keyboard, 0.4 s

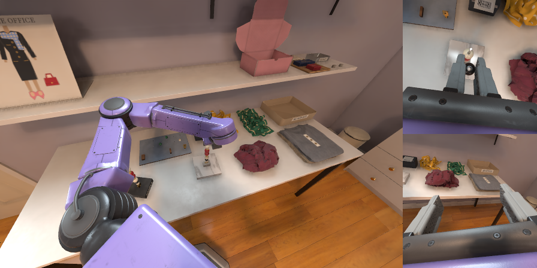R 530 384 -117, 3 12 99, 92 -38 2, 94. L 39 466 420, -14 83 54, 97 0 25, 19. Head 34 45. Camera 1543, 0 71 71, 100 0 0

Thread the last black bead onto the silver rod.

L> a7 f3 w26 x19
